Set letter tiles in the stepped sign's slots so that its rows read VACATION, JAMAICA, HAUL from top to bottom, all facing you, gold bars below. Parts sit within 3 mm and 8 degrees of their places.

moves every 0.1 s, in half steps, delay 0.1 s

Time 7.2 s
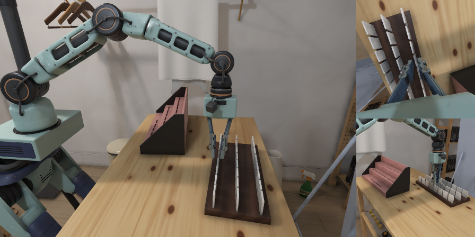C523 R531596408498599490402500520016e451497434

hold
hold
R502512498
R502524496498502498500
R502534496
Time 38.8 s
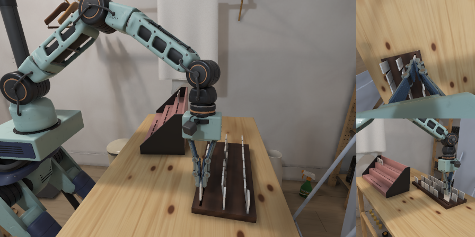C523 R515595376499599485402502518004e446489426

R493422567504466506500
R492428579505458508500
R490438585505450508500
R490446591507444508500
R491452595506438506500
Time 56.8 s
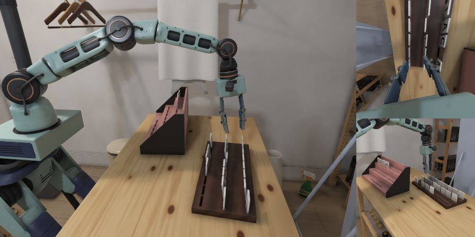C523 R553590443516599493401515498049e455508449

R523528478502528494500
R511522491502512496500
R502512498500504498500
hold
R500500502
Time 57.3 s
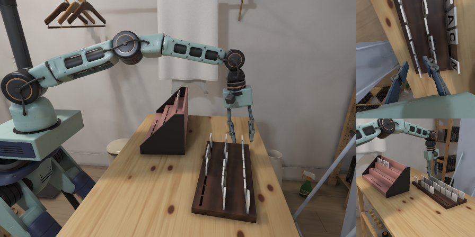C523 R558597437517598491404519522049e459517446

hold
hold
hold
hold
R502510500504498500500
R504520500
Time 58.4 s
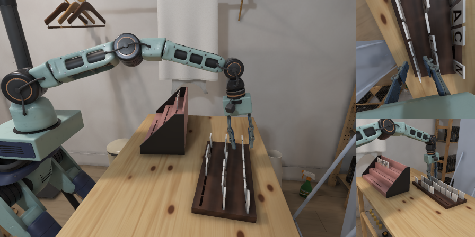C523 R558604438518598494404519521049e459518446

R500502500500500500460
R500498500500500500461
hold
hold
hold
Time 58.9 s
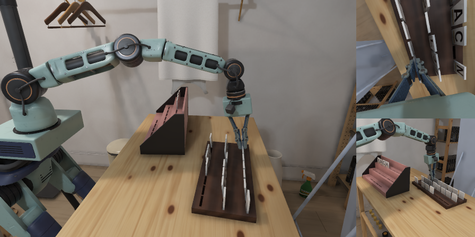C523 R558605438518598494404519521004e459519446

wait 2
R500498500
R498494500
R496486500
R494476500500498500500
R490460503498492502500
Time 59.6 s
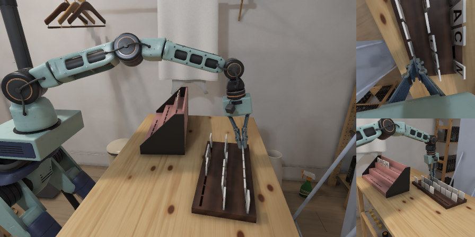C523 R558603437518598494404519521004e459518446

R480446505496482502500
R459434511494468504500e468428522
R441428516494452506500e456412523
R431430523493436509500
R426432525491424511500
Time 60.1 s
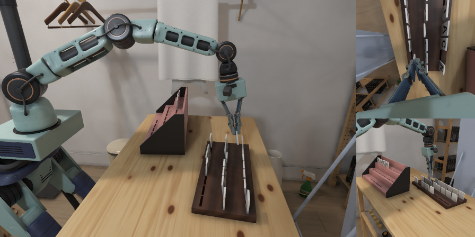C523 R550588440518598495402518497004e452501450

R428438529489418511500
R432446531489416511500
R438454532491416509500
R442456532493416509500
R446458534493416509500
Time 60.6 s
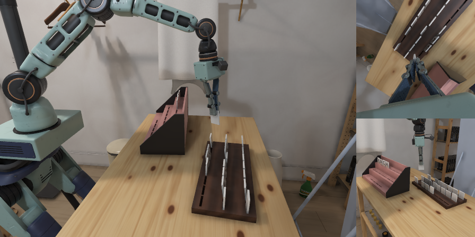C523 R531572447514599497431507428004e436480450

R448464536493414509500
R451468540495416508500
R455470541495416508500
R455472543496414506500
R457474547496414506500
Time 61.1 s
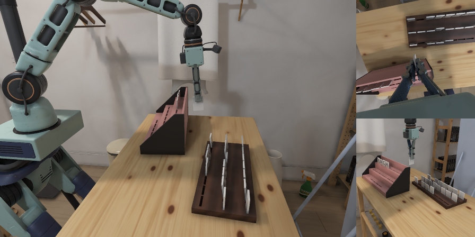C523 R517562457509600499504499400004e426471447

R457478549496416506500
R460486553498416504500
R460490559500414504500
R461498565500416504500
R465514571500420504500
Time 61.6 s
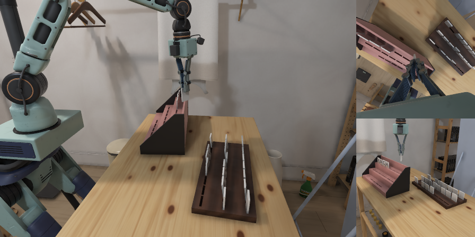C523 R505557471504600502576498435004e420467445

R467532573500426502500
R474548560502444502500
R483558541502462502500
R491554521502478500500
R497546508502490500500
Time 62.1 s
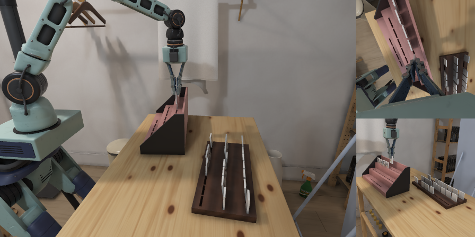C523 R497567488500600503599500488004e422469448

R500532500
R502520498
hold
hold
hold
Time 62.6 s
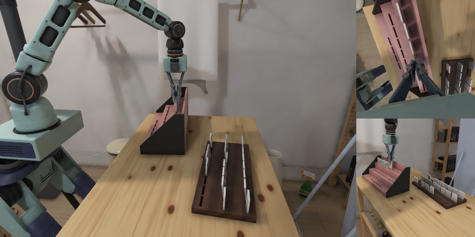C523 R497575489500600504600500493004e424470448

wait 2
R498504502498500500500
R498508502496500498500
R500512500
R500516500
R500520500
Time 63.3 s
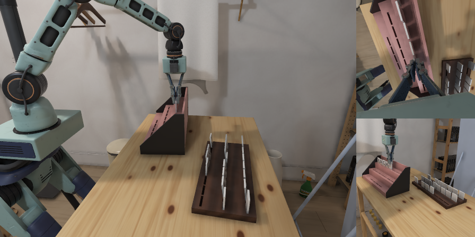C523 R496577489501600502600500493004e424470449

R500518500
R500510500
hold
hold
R500502500500498500510
R500502500500498500509
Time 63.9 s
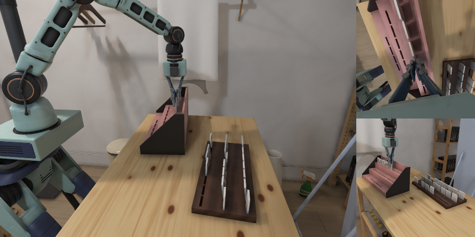C523 R496580489501600502600500493004e426471450

hold
hold
R500498500
hold
R500492500
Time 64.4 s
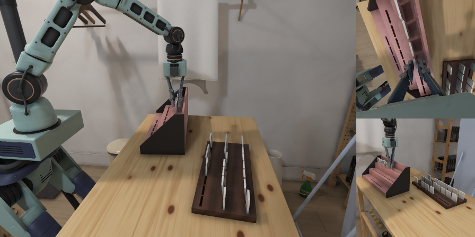C523 R496580489500600502600500494015e426471450

R500484500
R500472500500502500500
R500460500
R503456490500512500500
R508462469498530502500
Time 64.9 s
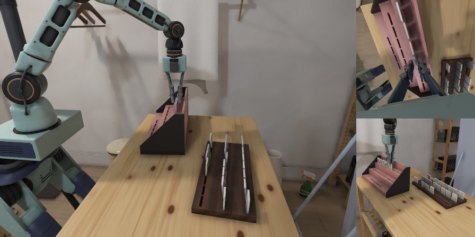C523 R496574489501600502600500493015e424470449

R516472447498550502500
R523482430496570502500
R525488422496582500500
R525496424496584500500e500502500
R521500428496584500500
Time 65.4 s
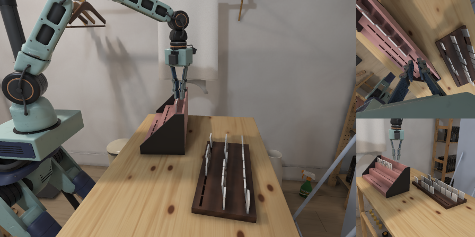C523 R501567474500600500583500444015e422468447

R521502432496586498500
R521502434496586498500
R520504436494586498500
R520508436494586496516
R520510436496586496500
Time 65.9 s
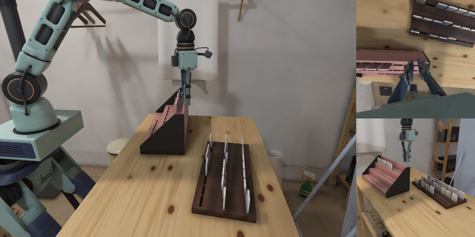C523 R507567455499600496515497401015e424470447

R520512436496586496500
R522516436494586494500
R520518436494586494500
R519520434496584494500
R521526432495586492500
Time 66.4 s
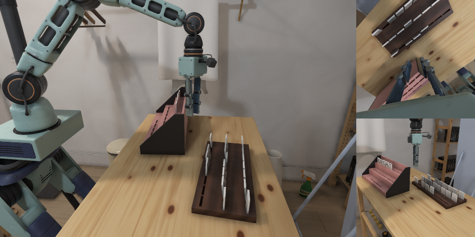C523 R513570438499600492438493422031e430474447

R523532430493586490500
R523542428493582492500
R523554426495578492500
R521560432495566492500
R516562447495552492500
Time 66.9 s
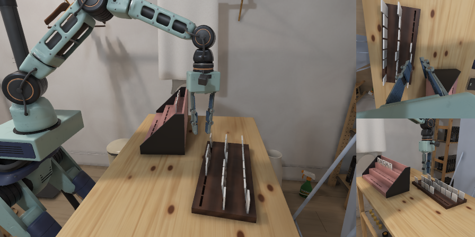C523 R519581418498599489401497490031e440483446

R512558465498534494500e526534502
R507550479498520496500
R503538492498512498500
R500524498
R500514500500500498500
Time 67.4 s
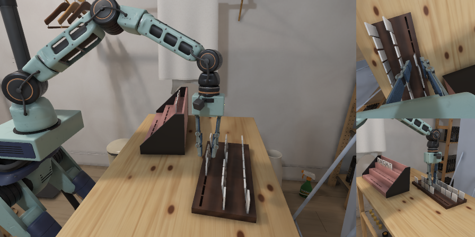C523 R522595409498599487402501521031e447492445

R500506500
hold
hold
hold
hold
R502510500498500500500
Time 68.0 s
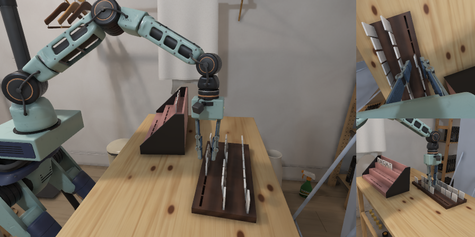C523 R522597409499599487402502521031e447493445

R504520500496502502500
R504528500
R502528500
R498522500
R498514500500500498469
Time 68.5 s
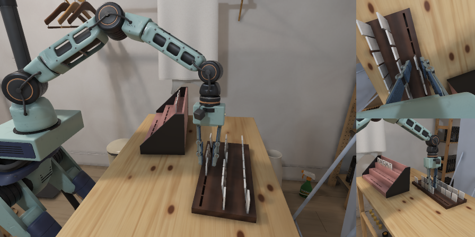C523 R523603409498599486402501522031e449496446

R500506500
hold
hold
R500500500
hold
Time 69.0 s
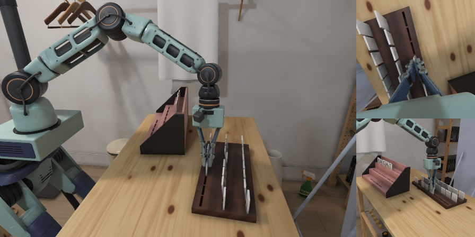C523 R523604409499599485402502522004e449496446

hold
R500498500
R500494500
R500486500
R500476500500498500500
R498456502500494502500
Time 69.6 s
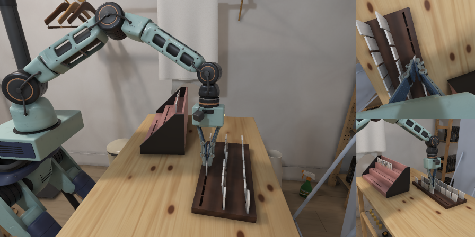C523 R523603409499599486402502522004e449496446

R492438505500490502500
R483420513502480504500
R470408524504468506500
R460408535504452506500
R453416541507440508500
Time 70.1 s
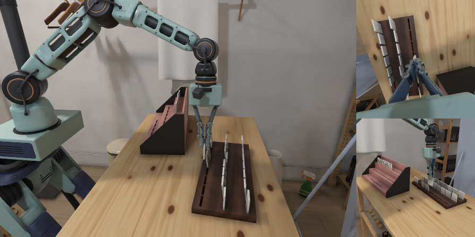C523 R519584412499599487400500506004e441485446

R451428548507428510500
R454438551509418509500
R458450555509414509500
R462460553509414507500
R468470552508412505500
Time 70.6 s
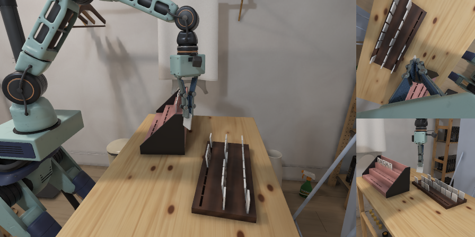C523 R506565425500600493420495440004e424469444

R472474552508414503500
R476480552508414503500
R478484554508414501500
R480486556510412499500
R482490555510412499500
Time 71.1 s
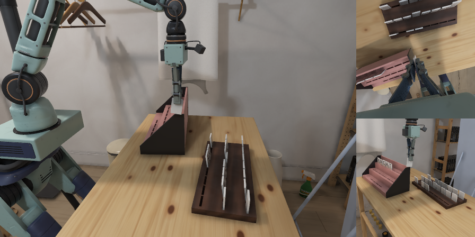C523 R499559440500600500491500400004e414463441

R486494559508412497500
R490500561508414495500
R493502565508414495500
R497506568508412493500
R501516574509414491500
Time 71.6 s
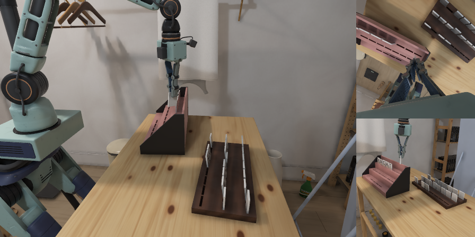C523 R495558456500600507567505426004e411461439

R503528576509418491500
R507542568507432491500e523512514
R508550556505450492500
R504550534504470494500
R501546514502484496500
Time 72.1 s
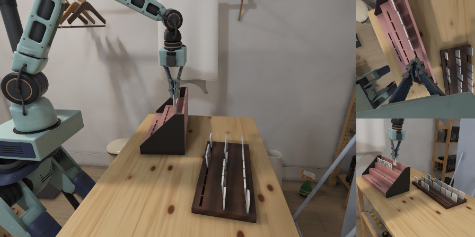C523 R496567475500599514599502486004e417464442

R500534504
R500520500
R500508500500500500500
hold
hold
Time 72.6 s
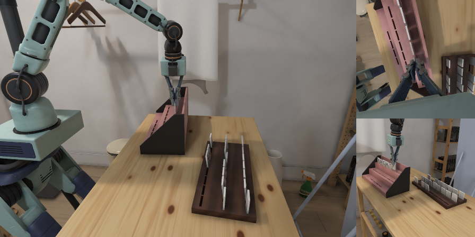C523 R496575477501599514600500493004e420466443

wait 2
R500504498
R500508496
R500514498
R500518500
R500520500
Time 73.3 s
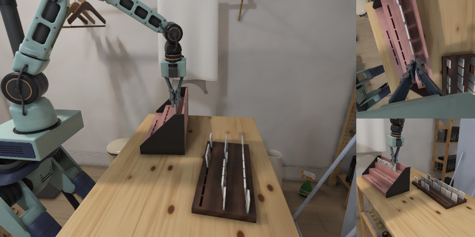C523 R496576477501599514600500493004e420466443

R500516500
R500510500
hold
hold
R500502500500500500510
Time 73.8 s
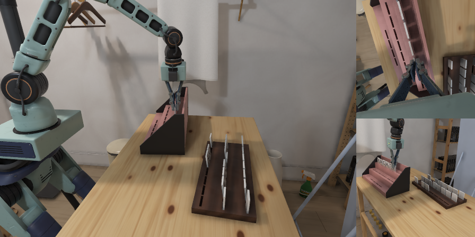C523 R496580477501599514600500493004e422467443

R500502500500500500509
hold
hold
hold
hold
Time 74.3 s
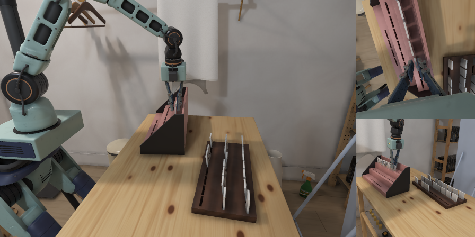C523 R496580477501599514600500493015e422467443

R500494500
R500484500
R500470500
R500454498500502500500
R505446486500512502500
R510450465498526504500
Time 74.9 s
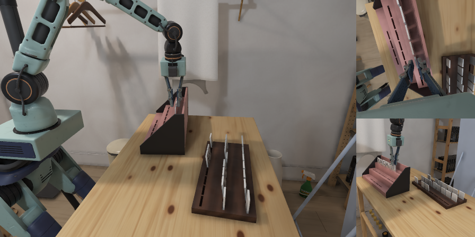C523 R496573477501599514600500493015e419466442

R518464443494542506500
R526480418493560509500
R531494406491574509500
R531504402491580509500
R529510406490584507500
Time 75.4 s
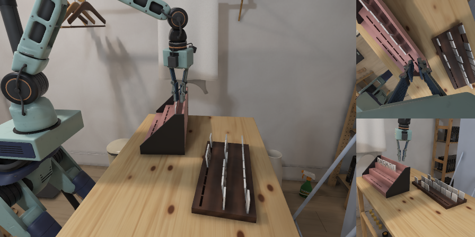C523 R502565459501600509586504449015e419465440

R528516410488586507500
R528520414488586505500
R528522416488586501500
R526522416488584499516
R526524418488584499500e535530510
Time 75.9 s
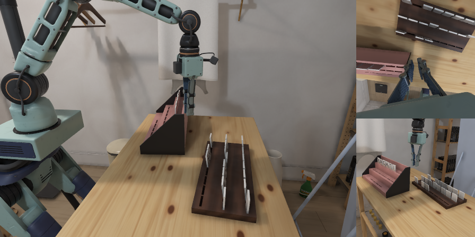C523 R510569434499600500522500402015e427471440

R526528418488586497500
R526528418488586495500
R526528414487584493500
R526532414485584491500
R528534414485584491500
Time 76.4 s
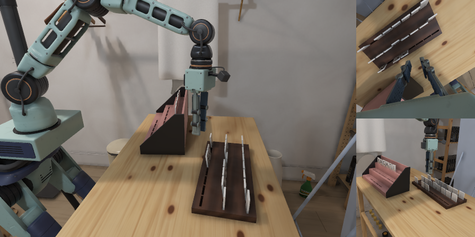C523 R517576411498599490444490418031e438480440

R528534412487584489500
R527538408487582487500
R527540408487578485500
R528538416489566487500
R525534426489554489500
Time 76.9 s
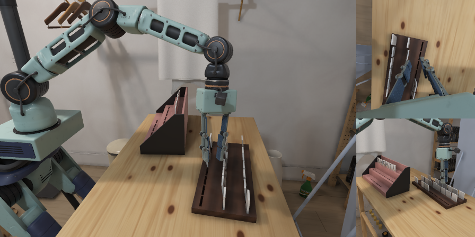C523 R525586387496598481402493483031e450496435

R520532438491542489500
R515530457493532490500
R508524471496522494500
R503520488498510496500
R502512498
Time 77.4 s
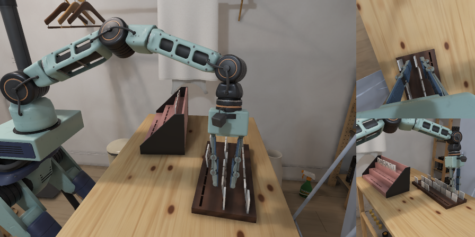C523 R530595372495597476402500521031e457509428

R500504502
hold
hold
hold
hold
R500512500
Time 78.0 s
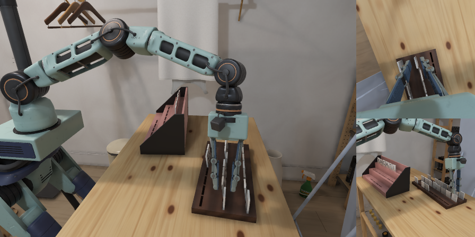C523 R530596372496597475402502521031e457509428

R502522500498498500500
R502532500
R500534502
R498526500
R500514500500500500469
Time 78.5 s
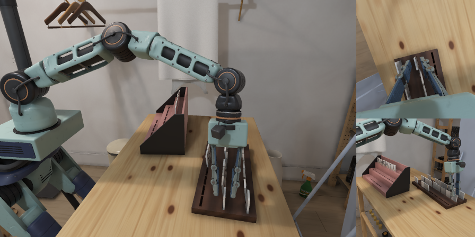C523 R530602372496597475402502521031e458511429

R500506500
hold
hold
hold
hold
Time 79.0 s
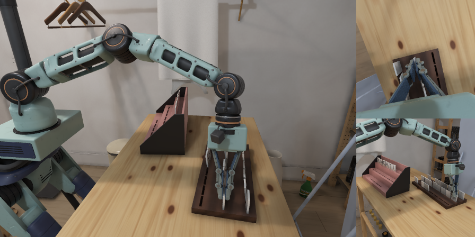C523 R530604372496597475402502521004e458512429

hold
R500498500
R500494500
R500486500
R500476500
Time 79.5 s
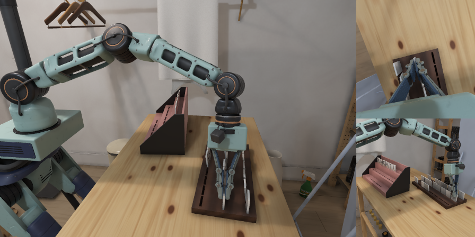C523 R530604372496597475402502521004e458512429

R500458500502498500500
R498438504502494502500
R495418514502488504500
R490408529504478506500
R483408545507466508500e472444522
